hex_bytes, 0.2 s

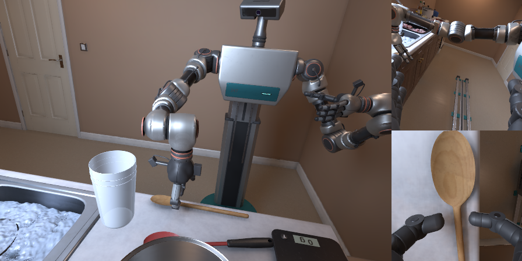R -16 449 513, 0 100 0, 17 0 99, 27, tips 0 -23 129, 23 103 129, 0 21 130, -23 103 129. L 455 186 773, -99 7 12, 10 -23 97, 126, tips 0 76 145, 23 -74 147, 0 -74 147, -23 -74 147. Camera 471, 3 39 92, 100 -8 0

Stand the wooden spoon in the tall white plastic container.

8118088BA800800800C988008008008008008008008008008008008008008007FF800800800000800800800800800800800800800800800800
